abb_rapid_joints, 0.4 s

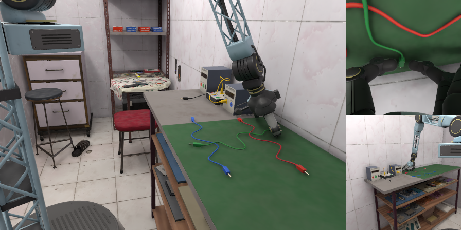R joints 35 65 -5 90 -53 -9 -28, 730 -516 858, 43 -26 -86, 66 74 10, 21, tips 0 -24 157, 30 124 157, 0 20 158, -30 120 161. Torso joints 687. Camera -100 -922 1242, 58 72 -37, 78 -62 2
MoveAbsJ [35.0,65.5,-5.2,89.5,-52.7,-8.6,-28.2], vmax, fine, tool0;
g_MoveTo 21.2;
Set_thumb [0.0,-24.4,156.8];
Set_index [30.3,124.4,157.3];
Set_middle [0.0,20.1,158.5];
Set_ring [-30.3,119.7,161.4];
Set_torso [687.3];

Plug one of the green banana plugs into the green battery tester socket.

MoveAbsJ [34.6,66.1,-5.8,89.2,-52.1,-9.2,-28.3], vmax, fine, tool0;
g_MoveTo 21.4;
Set_thumb [0.0,-24.2,158.3];
Set_index [30.3,123.9,157.1];
Set_middle [0.0,21.2,159.7];
Set_ring [-30.3,122.7,158.0];
